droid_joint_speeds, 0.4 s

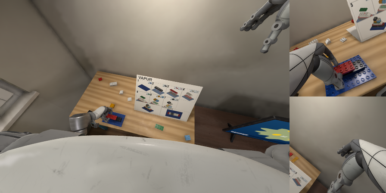R joints 50 80 -6 141 85 -104 66, 510 -320 574, -1 -1 -100, 100 0 -1, 104, tips 9 -10 133, 25 112 135, 7 113 135, -11 113 131. L joints -16 66 -50 122 -15 -28 83, 344 287 46, -5 -27 -96, -99 15 1, 13, tips 16 -30 122, 18 -71 124, 7 -47 70, -11 -46 62. Torso joints 802. Base. Head 6 60. Camera 149 7 764, 48 5 -88, 10 -100 0

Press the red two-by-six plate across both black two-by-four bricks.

[0.00, 0.00, 0.00, 0.00, 0.00, 0.00, 0.00, 0.00, 0.000, 0.000, 0.000, 0.000, 0.000, 0.000, 0.000, 0.000, 0.000, 0.000, 0.000, 0.000, -0.11, -0.12, 0.11, -0.08, -0.15, 0.04, 0.01, 1.00, 0.000, 0.002, 0.000, 0.001, -0.003, -0.001, 0.000, 0.001, 0.007, 0.000, 0.003, 0.006, 0.000, 0.000, 0.000, 0.000, 0.00, 0.00]
